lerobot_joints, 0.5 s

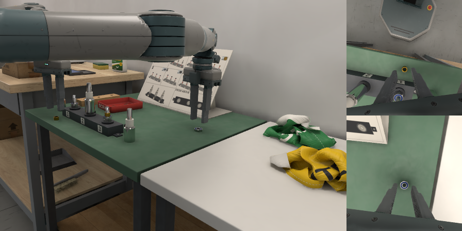R joints 93 35 -94 67 93 -88 -149, 749 -307 48, 0 0 -100, 2 -100 0, 40. L joints 101 28 -100 134 93 -80 129, 409 84 52, 0 0 -100, -41 91 0, 40. Torso joints 586. Base. Camera 47 -940 323, 65 71 -28, 74 -67 4
{"right_j1.pos": 92.7, "right_j2.pos": 34.9, "right_j3.pos": -93.9, "right_j4.pos": 67.0, "right_j5.pos": 92.7, "right_j6.pos": -88.2, "right_j7.pos": -149.2, "right_grip.pos": 31, "left_j1.pos": 100.8, "left_j2.pos": 28.3, "left_j3.pos": -100.0, "left_j4.pos": 134.3, "left_j5.pos": 93.1, "left_j6.pos": -79.9, "left_j7.pos": 129.1, "left_grip.pos": 31, "t1.pos": 586.1, "forward.pos": 0.0, "left.pos": 0.0, "turn_left.pos": 0.0}

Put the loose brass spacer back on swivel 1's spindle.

{"right_j1.pos": 92.7, "right_j2.pos": 34.8, "right_j3.pos": -93.9, "right_j4.pos": 66.9, "right_j5.pos": 92.7, "right_j6.pos": -88.2, "right_j7.pos": -149.3, "right_grip.pos": 31, "left_j1.pos": 98.1, "left_j2.pos": 28.1, "left_j3.pos": -102.0, "left_j4.pos": 134.3, "left_j5.pos": 89.1, "left_j6.pos": -79.2, "left_j7.pos": 129.7, "left_grip.pos": 31, "t1.pos": 586.1, "forward.pos": 0.0, "left.pos": -0.1, "turn_left.pos": 0.0}
